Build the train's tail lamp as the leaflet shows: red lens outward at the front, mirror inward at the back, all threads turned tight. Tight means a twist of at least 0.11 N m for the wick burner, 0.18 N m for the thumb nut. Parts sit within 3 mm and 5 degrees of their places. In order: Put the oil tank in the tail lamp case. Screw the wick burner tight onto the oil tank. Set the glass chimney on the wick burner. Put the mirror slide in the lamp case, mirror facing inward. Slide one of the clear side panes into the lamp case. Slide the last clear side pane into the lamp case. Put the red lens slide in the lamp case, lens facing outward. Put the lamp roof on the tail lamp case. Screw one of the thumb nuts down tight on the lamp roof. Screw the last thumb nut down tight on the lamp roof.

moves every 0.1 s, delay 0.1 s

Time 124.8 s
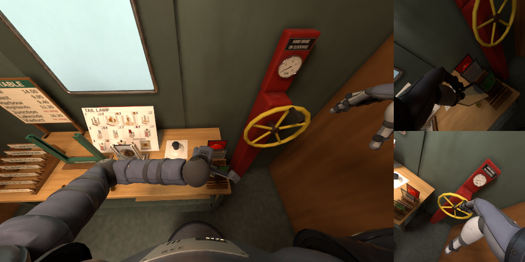C550 R596561307500600500495500600096t515488623i521606624m504606625r487607622l472604602e636568240 L507629316502600509473509404000t515460625i523447626m506446625r490458556l478458551e425607295

L447486510499516500500e427470481
L446488510499515500500e429466473
L446489510500515500500e433462465
L445489510500516500500
L445489510500516500500
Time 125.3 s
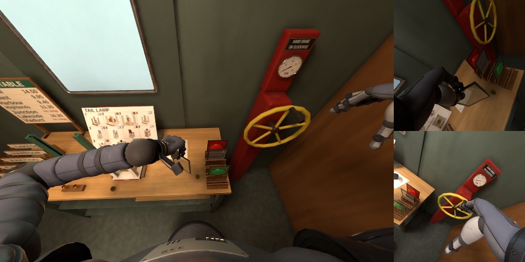C550 R596561307500600500495500600096t515488623i521606624m504606625r487607622l472604602e636568240 L478622321505600507446509416000t515460625i523447626m506446625r490458556l478458551e387590283

L445490510500516500500
L446490510500516500500
L446489511500515500500
L446489511500515500500
L446490511500516500500
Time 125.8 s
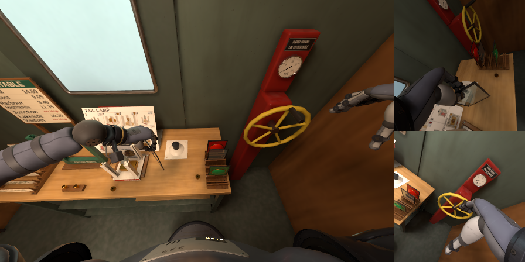C550 R596561307500600500495500600096t515488623i521606624m504606625r487607622l472604602e636568240 L448616326506600506425509435000t515460625i523447626m506446625r490458556l478458551e366569260

L446490511500516500500
L446489510499516500500
L447489509499517500500
L447489510500517500500
L447490510500517500500
